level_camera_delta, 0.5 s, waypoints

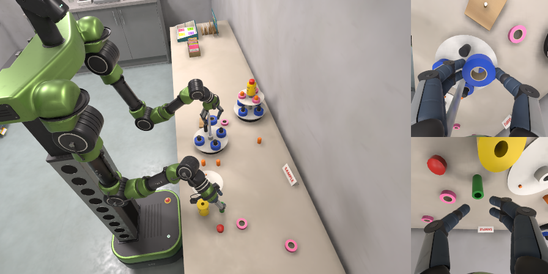R -6 946 510, 39 91 17, -40 -1 92, 35, tips 0 -26 146, 12 26 147, -12 25 147. L -30 909 974, 0 100 0, 92 0 40, 48, tips 0 33 145, 12 -32 147, -12 -33 147. Base. Camera 1044, -5 73 68, 100 7 0

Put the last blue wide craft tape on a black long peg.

R500500500500500500501t500500500i500500500m500500500 L463509502499500500485t500490498i500508499m500509499 B500500500
